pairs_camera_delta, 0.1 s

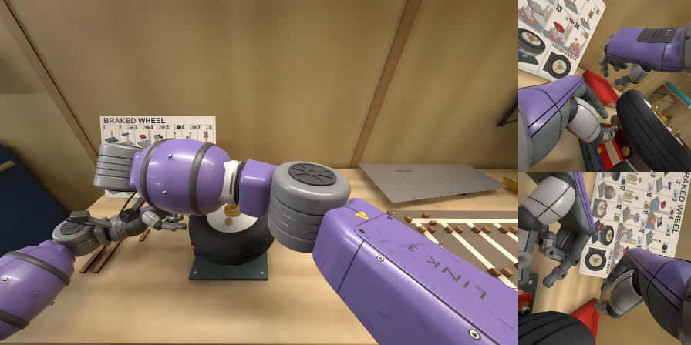R -163 37 492, 66 30 69, -63 -27 73, 8, tips 15 31 124, 15 63 125, 7 43 74, -10 41 66. L -192 125 450, 96 26 -8, -22 55 -80, 9, tips 15 -30 124, 15 -64 125, 7 -43 74, -10 -40 66. Base. Head 0 34. Camera 1271, 0 -83 -56

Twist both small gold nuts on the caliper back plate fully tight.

R: position x=+0 y=+0 z=+0 grip=+1 thumb thumb_x=+0 thumb_y=+0 thumb_z=+0 index index_x=+0 index_y=+0 index_z=+0 middle middle_x=+0 middle_y=+0 middle_z=+0 ring ring_x=+0 ring_y=+0 ring_z=-1 | L: position x=+5 y=-3 z=+6 rotation rx=+0.0 ry=+3.4 rz=+2.9 grip=-1 thumb thumb_x=+0 thumb_y=+0 thumb_z=+0 index index_x=+0 index_y=+1 index_z=+0 middle middle_x=-1 middle_y=+0 middle_z=+0 ring ring_x=+0 ring_y=-1 ring_z=+0 | base forward=+0 left=+0 turn_left=+0.0
